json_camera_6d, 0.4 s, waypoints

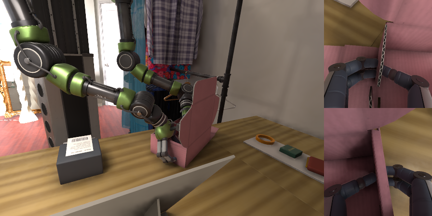R 47 191 577, 31 95 -9, -63 13 -76, 6, tips 0 -11 128, 12 12 130, -12 12 130. L 186 129 759, 46 87 -14, -61 20 -77, 0, tips 0 7 128, 12 -7 129, -12 -8 130. Base. Camera 1174, 4 -95 -32
{"right": {"position": [0.047, 0.191, 0.577], "rotation": [0.710, -0.290, -0.641, -0.633, 0.135, -0.762], "gripper": 0.006, "thumb": [0.000, -0.011, 0.128], "index": [0.012, 0.012, 0.130], "middle": [-0.012, 0.012, 0.130]}, "left": {"position": [0.186, 0.129, 0.759], "rotation": [0.641, -0.440, -0.629, -0.611, 0.203, -0.765], "gripper": 0.000, "thumb": [0.000, 0.007, 0.128], "index": [0.012, -0.007, 0.129], "middle": [-0.012, -0.008, 0.130]}, "base": [0.000, 0.000, 0.000]}

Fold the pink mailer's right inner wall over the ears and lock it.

{"right": {"position": [0.044, 0.214, 0.584], "rotation": [0.703, -0.307, -0.641, -0.640, 0.120, -0.759], "gripper": 0.003, "thumb": [0.000, -0.010, 0.127], "index": [0.012, 0.010, 0.129], "middle": [-0.012, 0.010, 0.129]}, "left": {"position": [0.184, 0.134, 0.761], "rotation": [0.642, -0.447, -0.623, -0.611, 0.192, -0.768], "gripper": 0.000, "thumb": [0.000, -0.007, 0.118], "index": [0.012, 0.003, 0.124], "middle": [-0.012, 0.002, 0.124]}, "base": [-0.001, -0.001, -0.001]}
